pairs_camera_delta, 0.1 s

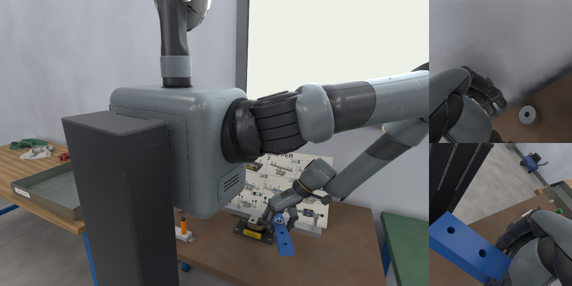R 213 275 758, 1 94 33, -100 -1 7, 34, tips 17 21 124, 26 71 125, 6 71 125, -14 42 57. L -9 157 1395, 0 95 33, -37 30 -88, 47, tips 17 -15 123, 26 -79 125, 6 -78 125, -13 -40 67. Base. Camera 648, -1 -95 -31

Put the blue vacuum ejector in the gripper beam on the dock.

R: position x=-4 y=-17 z=+9 rotation rx=+0.0 ry=-9.1 rz=-2.9 grip=-15 thumb thumb_x=+3 thumb_y=+33 thumb_z=-11 index index_x=-2 index_y=-18 index_z=-5 middle middle_x=+0 middle_y=-17 middle_z=-6 ring ring_x=+0 ring_y=+0 ring_z=+0 | L: position x=+0 y=+0 z=+0 grip=+1 thumb thumb_x=-1 thumb_y=+0 thumb_z=+0 index index_x=+0 index_y=+0 index_z=+0 middle middle_x=+0 middle_y=+0 middle_z=+0 ring ring_x=+0 ring_y=-1 ring_z=+0 | base forward=+0 left=+0 turn_left=+0.0
